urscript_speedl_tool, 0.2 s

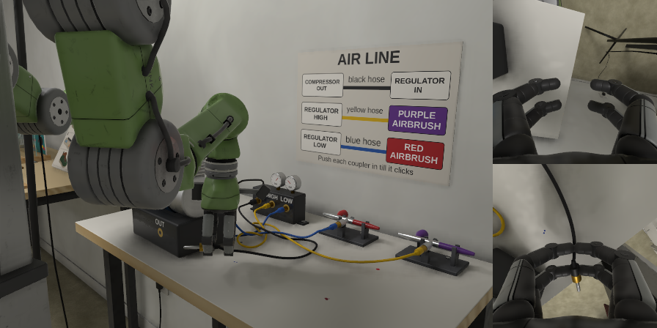R -51 316 723, -3 100 -1, -3 -1 -100, 0, tips 18 -7 131, 18 6 131, -18 12 129, -18 -13 129. L -362 227 1127, 0 100 0, -82 0 57, 40, tips 19 28 130, 18 -28 131, -18 -28 131, -18 28 131. Base. Camera 362, 0 20 98, 100 0 0

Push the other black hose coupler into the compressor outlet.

speedl(in_tool([-0.122, 0.016, -0.017, 0.00, -0.01, 1.21]), a=5) # right
rq_move(255) # right
set_thumb([0.000, 0.000, 0.000]) # right
set_index([0.000, 0.000, 0.000]) # right
set_middle([0.000, 0.000, 0.000]) # right
set_ring([0.000, 0.000, 0.000]) # right
speedl(in_tool([0.000, 0.000, 0.000, 0.00, 0.00, 0.00]), a=5) # left
rq_move(175) # left
set_thumb([0.000, 0.000, 0.000]) # left
set_index([0.000, 0.000, 0.000]) # left
set_middle([0.000, 0.000, 0.000]) # left
set_ring([0.000, 0.000, 0.000]) # left
set_base([0.000, 0.000, 0.00])
